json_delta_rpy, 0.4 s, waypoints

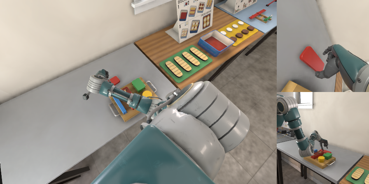R 539 -199 43, -5 -48 -88, 100 -10 0, 48, tips 15 3 124, 15 89 125, 6 43 74, -10 40 66, -21 39 60. Base. Camera 99 -48 687, 33 -33 -88, -70 -71 0

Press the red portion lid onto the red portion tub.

{"arm": {"position": {"x": -1.3, "y": -0.4, "z": -12.6}, "thumb": {"thumb_x": 0.1, "thumb_y": 0.3, "thumb_z": 0.0}, "index": {"index_x": 0.0, "index_y": 0.2, "index_z": 0.0}, "middle": {"middle_x": 0.0, "middle_y": 0.7, "middle_z": -0.6}, "ring": {"ring_x": 0.0, "ring_y": 0.0, "ring_z": -0.1}, "little": {"little_x": 0.2, "little_y": -0.1, "little_z": 0.1}}}
